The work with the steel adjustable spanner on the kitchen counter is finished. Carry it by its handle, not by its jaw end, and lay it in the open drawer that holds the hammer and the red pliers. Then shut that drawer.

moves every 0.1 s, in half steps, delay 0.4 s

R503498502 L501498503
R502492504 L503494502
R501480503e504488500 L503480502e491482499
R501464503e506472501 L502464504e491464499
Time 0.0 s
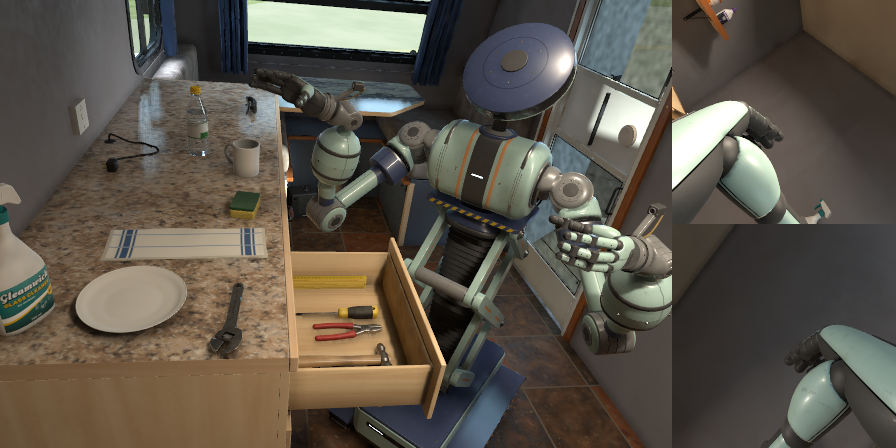C531 R478573519456482412420465548096t515488623i521606624m504606625r487607622e513671566 L604596425405487529526521594096t515512623i521394624m504394625r487393622e678681467

R502450504e505460499 L502450504e489452498
R504446505e503456495 L502448504e490450494
R502448504e502458497 L503448502e490452494
R502454501e504462498 L502454501e490456497
R501456503e504466500 L501456503e489458498
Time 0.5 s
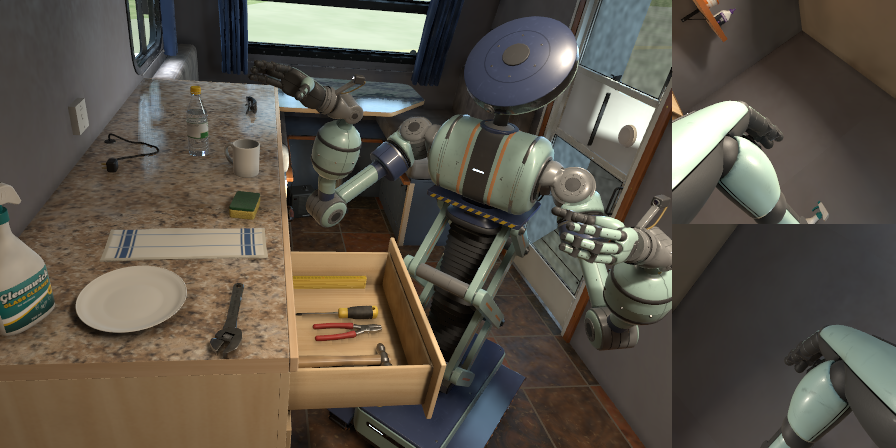C531 R478568519456482412420465548096t515488623i521606624m504606625r487607622e513667566 L604591425405487529526521594096t515512623i521394624m504394625r487393622e678677466

R502464504e507472504 L502464504e489464503
R502478504e508486507 L502478504e490476505
Re508500502
hold
hold
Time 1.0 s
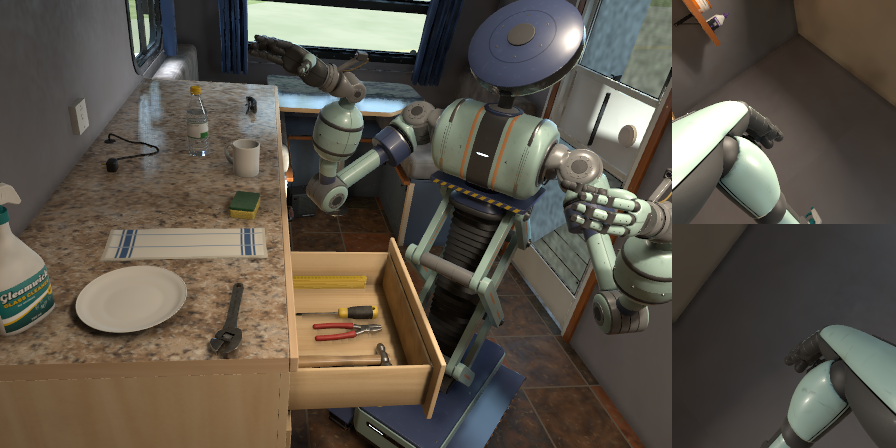C531 R478555519456482412419465548096t515488623i521606624m504606625r487607622e513654565 L604578425405487529526521594096t515512623i521394624m504394625r487393622e678664466

L503496502
hold
Rm500499500
Ri498500500m500485500r500492501
Ri496500500m500453485r500462496
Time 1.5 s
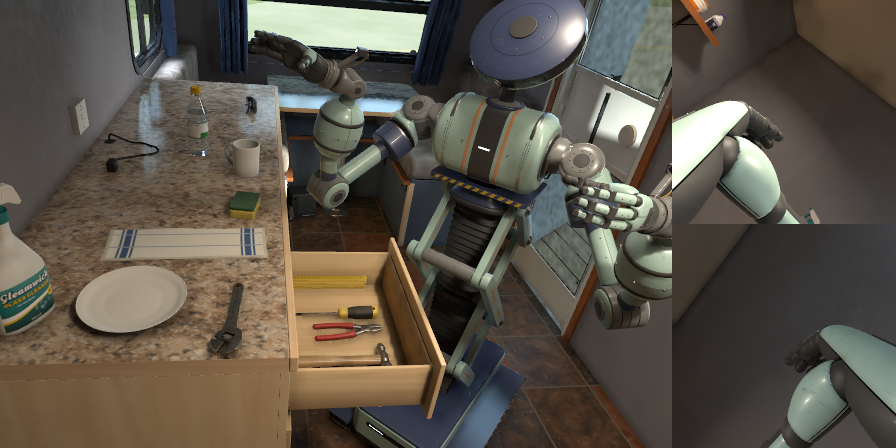C531 R478554519456482412419465548096t515488623i521606624m504606625r487607622e513652566 L604577425405487529526521594096t515512623i521394624m504394625r487393622e678662467

Ri495500500m501446465r502438471
Rm502460454r502448450
Ri498500500m502484466r503475455
Rr501496474
Rm501499495r500500491
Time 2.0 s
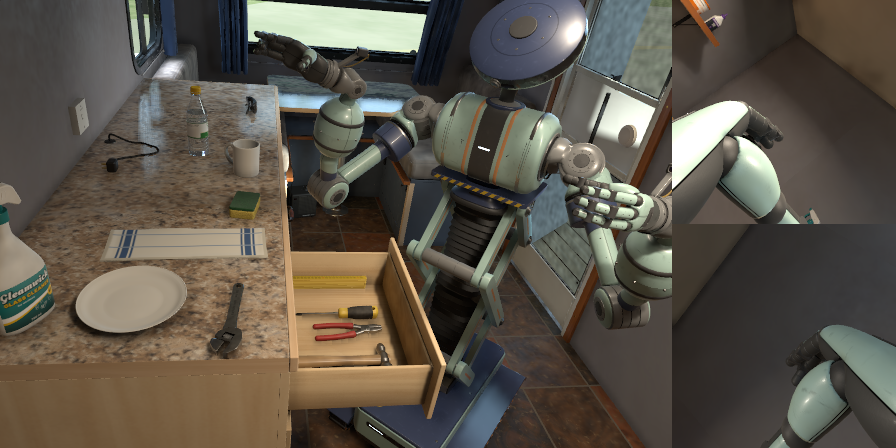C531 R478554519456482412419465548085t515488623i518605624m504571617r487579621e513652566 L604577425405487529526521594096t515512623i521394624m504394625r487393622e678662467

Rr500501496
R500502500503500499500t500503501i500497501
R500512493505498499500t500507502i500493502r500500499
R498528480512498496500t500509501i500490501
R494548464521496492500t500511500i500490500
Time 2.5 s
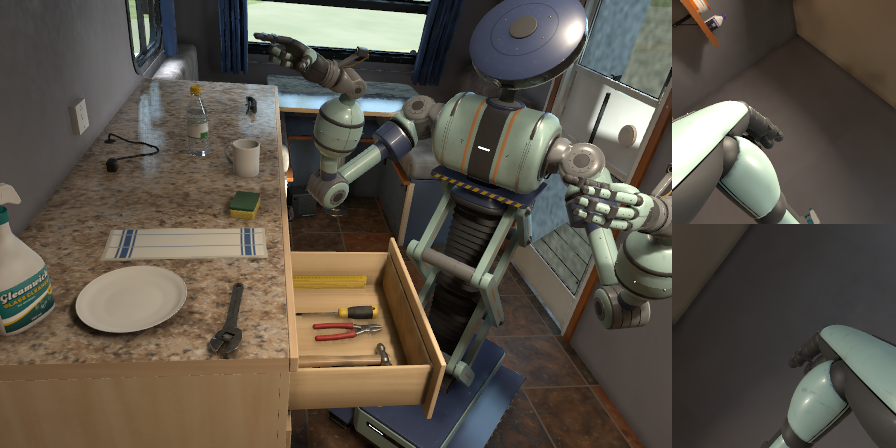C531 R478554519456482412419465548072t515488623i515605624m506544575r490540567e513652566 L604577425405487529526521594096t515512623i521394624m504394625r487393622e678662467

R492566451529494487500t500510499i500490497
R492576444533494487500t500509495i500491492e505514510
R491578441533492487500t500510488i500490487e503510511
R490580440534492486500t500510484i500491485e502506504
R488580439536494487500t501509487i501491490
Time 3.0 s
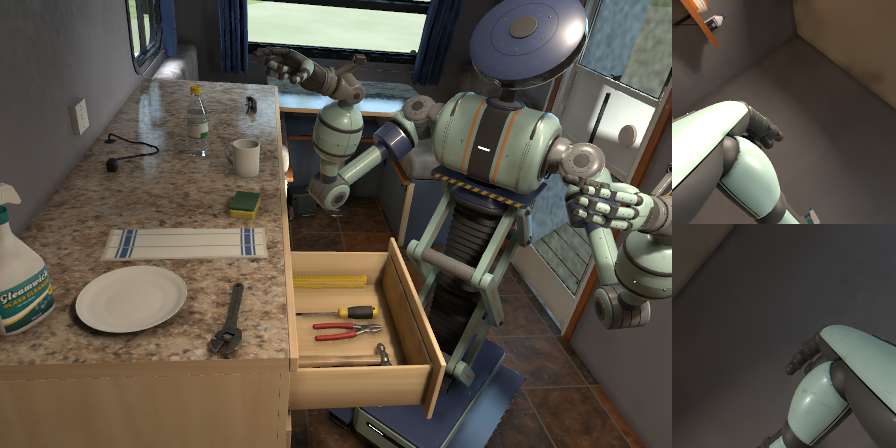C531 R477563512457496410417463541053t515500624i515593625m507544575r490540566e514654567 L605577426405487529526521594096t515512623i521394624m504394625r487393622e678662467

R489578437536494487500t500506493i500496496
R491578438534492486500i500497500
R491580438534492486500t500504499i500497500
R489580437536492487500i500496499m500500499e501486482
R489580437536494487500t500501500i500499500e502482478
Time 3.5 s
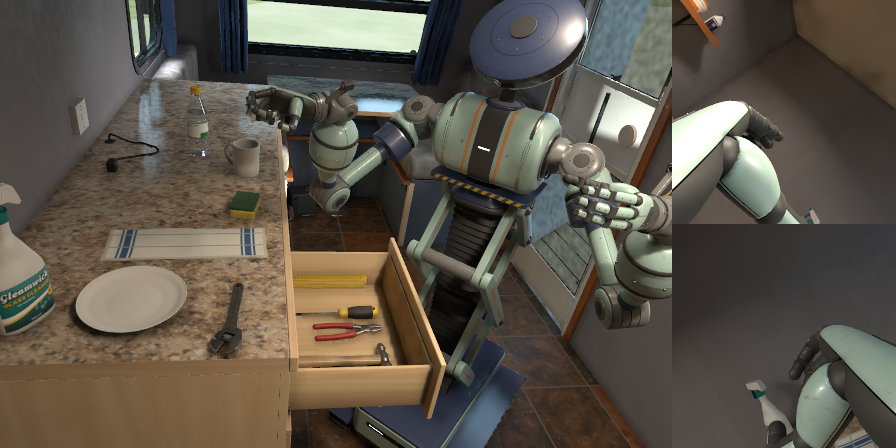C531 R473586495464530411410463524029t516516608i516576608m507544575r490540566e514656569 L604577426405487529526521594096t515512623i521394624m504394625r487393622e678662467

R488578439533494487500i500499500e503478472
R490580435533492487500t501504499i501495498m500500498r500500498
R489580437534492486500t501500500i500501500m499500500r501500500
R490580435534494486500t501500501i500502501m500500501r500500501
R490580435535494488500r500500501e504448455
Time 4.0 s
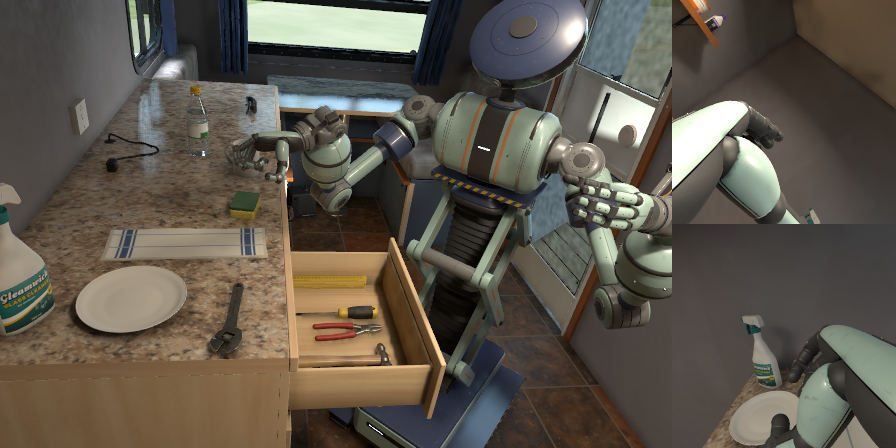C531 R470610478476561425405471506023t516520606i517572607m507544574r490540566e515654565 L604577426405487529526521594096t515512623i521394624m504394625r487393622e678662467

R490582435535492488500e502436454
R487574445531494488500e512434446
R490564452526496488500e525432440
R494552459522496490500
R500536472515496495500
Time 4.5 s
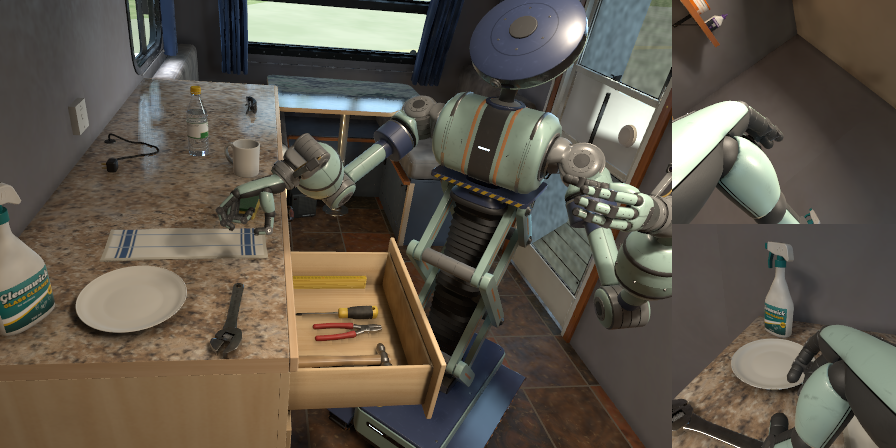C531 R468634460490585448402483492022t517521607i517573608m507544574r490540566e517646556 L605577425405487529526521594096t515512623i521394624m504394625r487393622e678662467

R502522485509498496500
R502510497
R502500504
R503498507499500502500
hold
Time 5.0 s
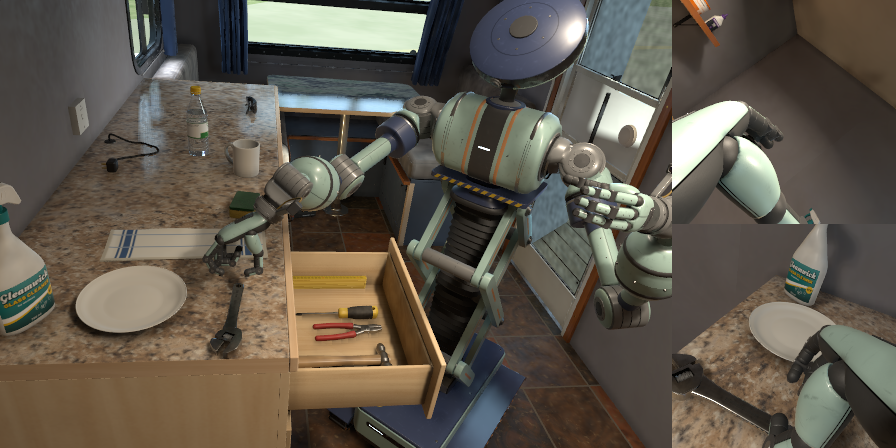C531 R466650448500595468401495485022t517521607i517573608m507544574r490540566e521632544 L605577425405487529526521594096t515512623i521394624m504394625r487393622e678662467

R506500506
R506506506500500500500
R507518504
R509536501
R509546501500498500500
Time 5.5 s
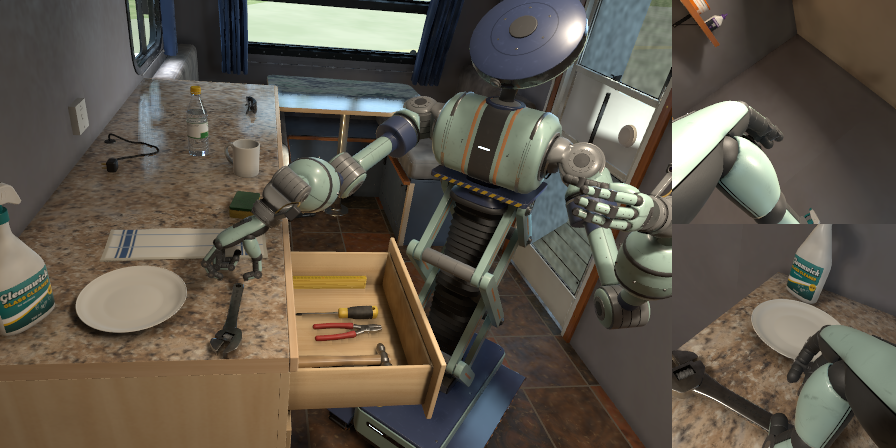C531 R465650447500595469401495485022t517521607i517573608m507544574r490540566e522630543 L604577425405487529526521594096t515512623i521394624m504394625r487393622e678662467

R508542502
R507528504
R508518507
R505510508
R503506507t499500500
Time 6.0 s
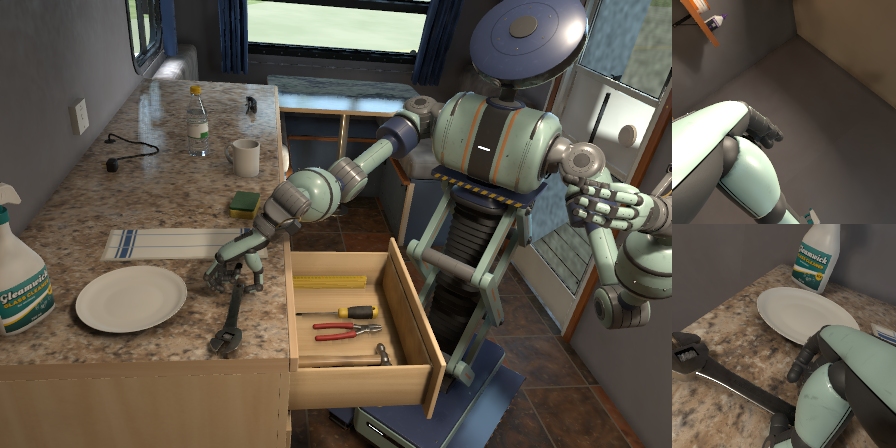C531 R466659447500595469401495484022t517521607i517573608m507544574r490540566e523634543 L604577425405487529526521594096t515512623i521394624m504394625r487393622e678662467

Rt499500500
hold
hold
R503502507
R503500507
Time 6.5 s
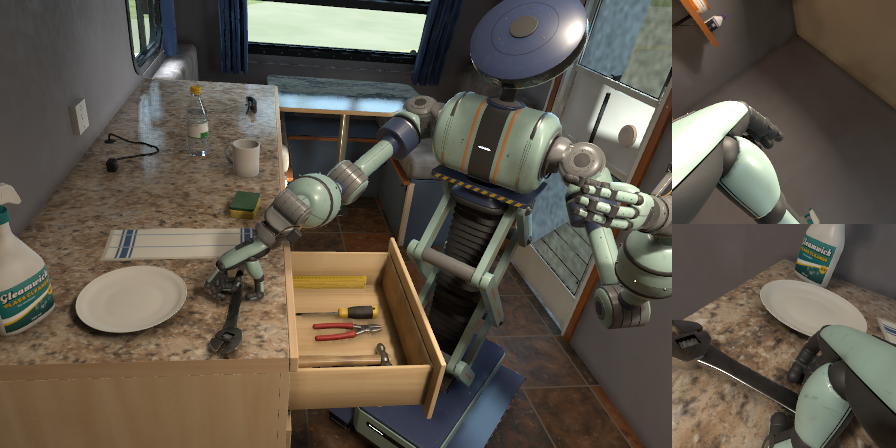C531 R467663446501595469401495484022t517521606i517573608m507544574r490540566e523636543 L605577426405487529526521594096t515512623i521394624m504394625r487393622e678662467

R505496508
R505494508t499500501
Rt499499500
hold
hold
hold
Rt501500500
R505494508
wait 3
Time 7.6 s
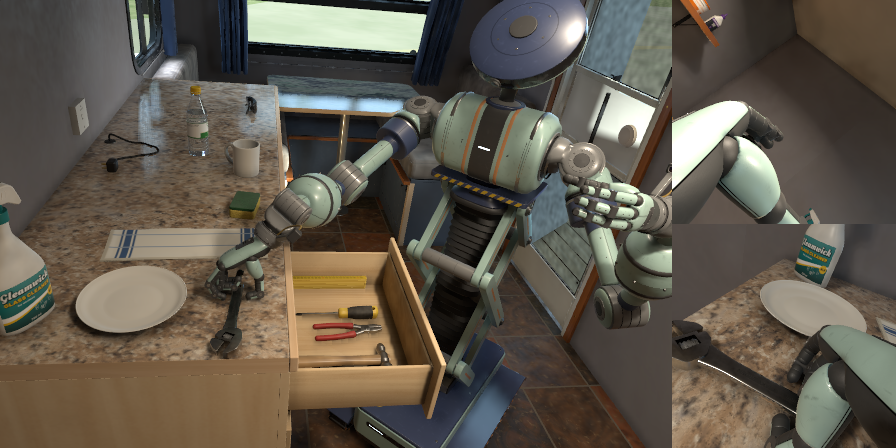C531 R467662446500595469401495484022t516521606i517573608m507544574r490540566e523636543 L604577425405487529526521594096t515512623i521394624m504394625r487393622e678662467

Rt500503500i500496500
Rt500505500i500495500
Ri500495500
Rt500503500i500495500
Ri500495500
Rt501502500i501495500
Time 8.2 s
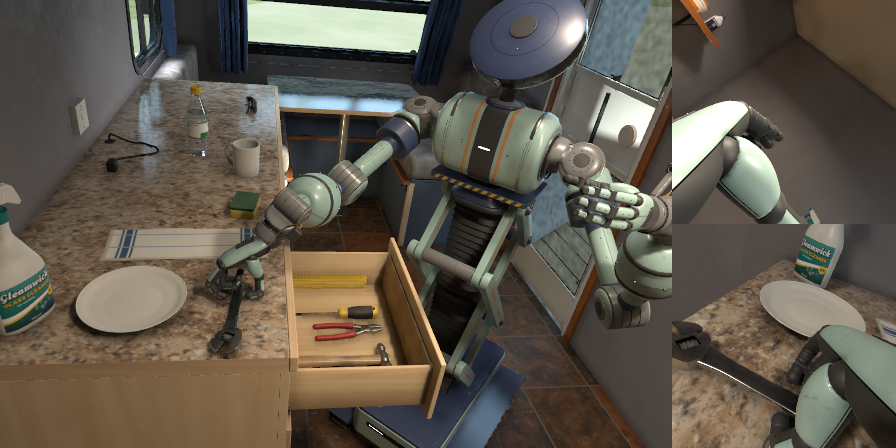C531 R467662447500595469401495484020t517522606i517571608m507544574r490540566e523636543 L604577425405487529526521594096t515512623i521394624m504394625r487393622e678662467

Rt501503500i501495500
Rt501504500i501495500
Rt500504500i500500499
Rt500501499i500498499
Rt500502498i501495498m500500498r500500498
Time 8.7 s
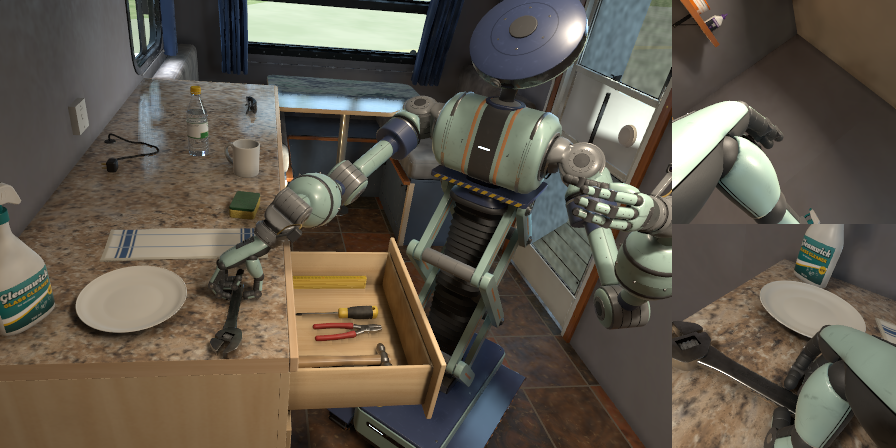C531 R467662447500595469401495484011t517527606i518563608m507544574r490540566e523636543 L604577425405487529526521594096t515512623i521394624m504394625r487393622e678662467

Rt500504498i501493497m500500497r500500497
Rt500505498i501493497m500500497r500500497
Rt500505497m500500497r500500497
Rm500500497r500500497
Rm500500497r500500497
Rm500500497r500500497
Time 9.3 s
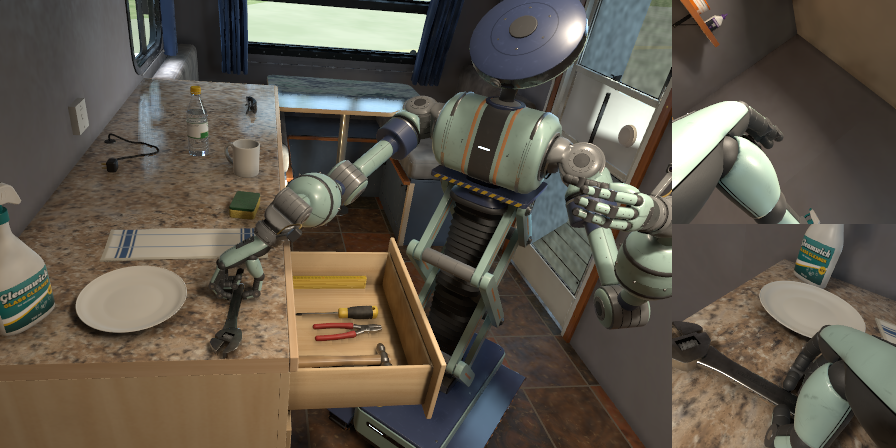C531 R467662447500595469401495484009t518529607i518562608m507544573r490540564e523636543 L604577426405487529526521594096t515512623i521394624m504394625r487393622e678662467

hold
Rm500500497r500501497
R505500508
Rm500500497
Rm500501498r500501499
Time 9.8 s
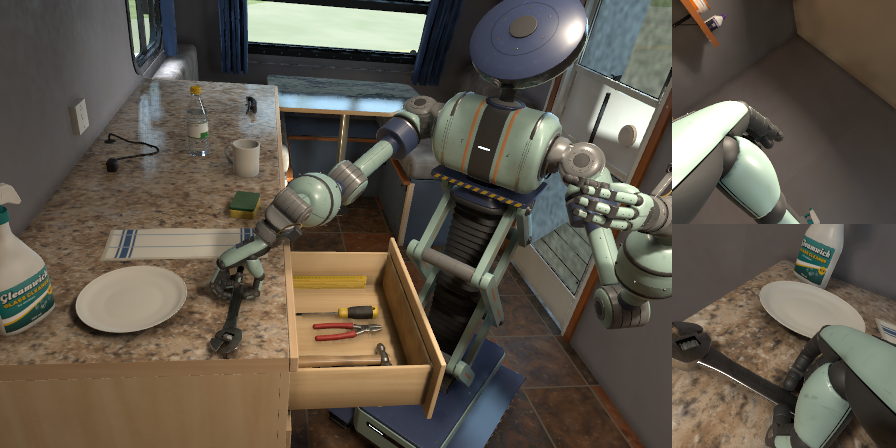C531 R467662447500595469401495484008t518529607i518562608m507544567r490540559e523636543 L605577426405487529526521594096t515512623i521394624m504394625r487393622e678662467

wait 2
R507500511503498499500
R511500521507496500500
R514500534513490501500
R518502544520486502500
R521502550524484503500
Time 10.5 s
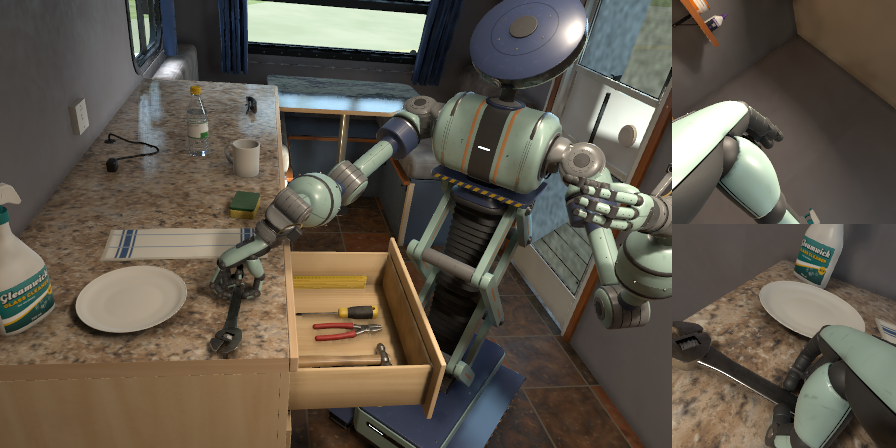C531 R467662447500595469401495484009t518530607i518562608m507545563r490542556e523636544 L605577425405487529526521594096t515512623i521394624m504394625r487393622e678662467

R523502551524484503500
R521502550524484503500
R520504547522484502500
R515504537518488501500
R509504527512494500500
